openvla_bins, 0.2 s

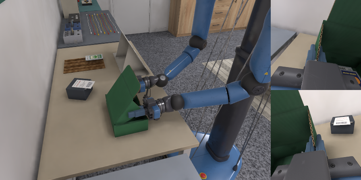R -77 -14 1007, -98 17 -14, -21 -54 81, 7. L -22 103 835, -96 21 -21, -29 -57 76, 7. Base. Camera 1492, -1 -81 -58

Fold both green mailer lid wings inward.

128 128 128 128 128 128 0 128 128 128 128 128 128 67 128 128 128
